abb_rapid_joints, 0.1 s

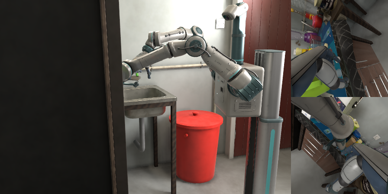R joints 151 22 49 93 -37 -58 43, 554 0 207, 0 0 -100, 90 44 0, 65, tips 15 -10 122, 16 103 119, 6 36 87, -9 32 79, -19 32 71. L joints 135 -10 4 67 15 -36 -43, 716 108 70, 24 43 -87, -66 73 18, 31, tips 15 -13 122, 15 -82 123, 7 -36 87, -9 -31 78, -18 -32 70. Torso joints 608. Camera 486 1284 406, 3 -97 -23, -100 -2 -3
T_ROB_R: MoveAbsJ [150.8,21.5,49.4,92.8,-36.6,-57.7,43.0], vmax, fine, tool0;
T_ROB_R: g_MoveTo 64.8;
T_ROB_R: Set_thumb [14.9,-10.0,122.0];
T_ROB_R: Set_index [15.9,103.2,118.6];
T_ROB_R: Set_middle [6.4,36.3,86.7];
T_ROB_R: Set_ring [-8.7,31.6,78.6];
T_ROB_R: Set_little [-18.6,32.3,70.8];
T_ROB_L: MoveAbsJ [135.5,-10.0,3.8,67.0,15.0,-35.8,-42.9], vmax, fine, tool0;
T_ROB_L: g_MoveTo 30.8;
T_ROB_L: Set_thumb [15.2,-13.3,122.1];
T_ROB_L: Set_index [15.2,-82.0,122.9];
T_ROB_L: Set_middle [6.6,-36.2,87.0];
T_ROB_L: Set_ring [-8.6,-31.4,78.2];
T_ROB_L: Set_little [-18.0,-32.1,70.1];
Set_torso [608.2];

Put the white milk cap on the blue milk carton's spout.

T_ROB_R: MoveAbsJ [150.7,21.4,49.4,92.6,-36.5,-57.7,43.0], vmax, fine, tool0;
T_ROB_R: g_MoveTo 65.2;
T_ROB_R: Set_thumb [14.8,-9.7,122.0];
T_ROB_R: Set_index [16.6,103.4,119.1];
T_ROB_R: Set_middle [6.4,36.4,86.7];
T_ROB_R: Set_ring [-8.8,31.5,78.3];
T_ROB_R: Set_little [-18.0,32.5,70.6];
T_ROB_L: MoveAbsJ [128.7,-9.1,6.3,59.0,14.6,-28.6,-45.6], vmax, fine, tool0;
T_ROB_L: g_MoveTo 30.9;
T_ROB_L: Set_thumb [14.6,-13.5,122.6];
T_ROB_L: Set_index [15.1,-82.2,122.9];
T_ROB_L: Set_middle [6.6,-36.2,87.1];
T_ROB_L: Set_ring [-8.7,-31.6,77.6];
T_ROB_L: Set_little [-17.5,-32.4,70.5];
